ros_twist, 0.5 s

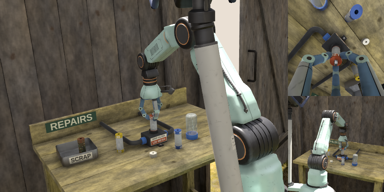R 482 -150 942, -1 -1 -100, -3 100 -1, 24, tips 0 -20 145, 17 10 145, -17 9 145. Base. Camera -421 810 1426, 67 -68 -28, -72 -69 -7

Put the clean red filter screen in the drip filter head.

twist: {linear: {x: 0.000, y: 0.001, z: 0.015}, angular: {x: 0.01, y: 0.00, z: 0.01}}
gripper: {position: 0.031}
thumb: {thumb_x: 0.000, thumb_y: -0.041, thumb_z: 0.015}
index: {index_x: 0.048, index_y: 0.026, index_z: 0.023}
middle: {middle_x: -0.047, middle_y: 0.029, middle_z: 0.023}
cmd_vel: {linear: {x: 0.000, y: 0.000}, angular: {z: 0.000}}
